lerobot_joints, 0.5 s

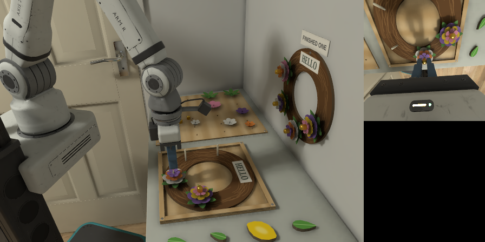R joints 95 28 124 0 28 -29, 20 -429 74, 0 0 -100, -91 -42 1, 13. Torso joints 526. Base. Camera -473 -663 499, 81 33 -50, 33 -94 -8
{"j1.pos": 95.2, "j2.pos": 28.1, "j3.pos": 123.7, "j4.pos": -0.5, "j5.pos": 27.9, "j6.pos": -29.4, "grip.pos": 11, "t1.pos": 525.7, "forward.pos": 0.0, "left.pos": 0.0, "turn_left.pos": 0.0}

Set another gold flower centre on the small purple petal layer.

{"j1.pos": 95.4, "j2.pos": 30.1, "j3.pos": 124.1, "j4.pos": -0.5, "j5.pos": 25.6, "j6.pos": -29.6, "grip.pos": 0, "t1.pos": 525.7, "forward.pos": 0.2, "left.pos": 0.0, "turn_left.pos": 0.0}
